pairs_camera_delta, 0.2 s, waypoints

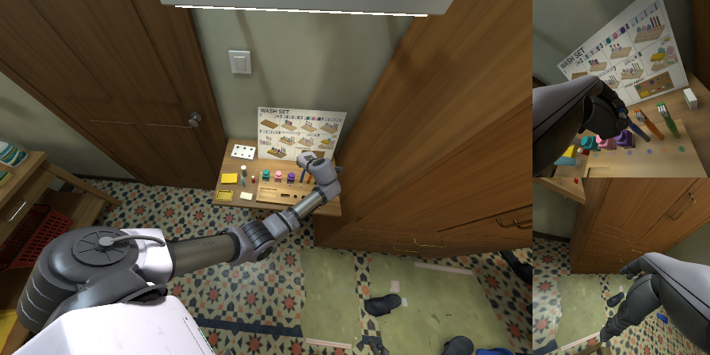R 310 581 556, 0 50 87, 71 -61 35, 96, tips 15 -12 123, 26 105 124, 5 106 125, -16 106 122, -40 102 103. L 189 -45 816, 3 39 92, 20 90 -38, 0, tips 14 -39 123, 22 -60 126, 5 -48 123, -12 -43 56, -28 -40 51. Base. Head 45 60. Camera 856, 0 -50 -86

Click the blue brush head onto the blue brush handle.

R: position x=-2 y=+2 z=-1 rotation rx=-0.2 ry=+0.8 rz=+0.3 thumb thumb_x=+0 thumb_y=+0 thumb_z=+0 index index_x=+0 index_y=+0 index_z=+0 ring ring_x=+0 ring_y=+0 ring_z=+0 | L: position x=-4 y=+12 z=+9 rotation rx=-1.6 ry=-0.6 rz=+0.2 thumb thumb_x=+4 thumb_y=-27 thumb_z=-13 index index_x=-2 index_y=+22 index_z=-9 middle middle_x=+0 middle_y=+10 middle_z=-6 ring ring_x=+0 ring_y=+1 ring_z=+0 little little_x=+0 little_y=+0 little_z=+0 | base forward=-1 left=+0 turn_left=+0.0 | head pan=-0.2 tilt=+0.0
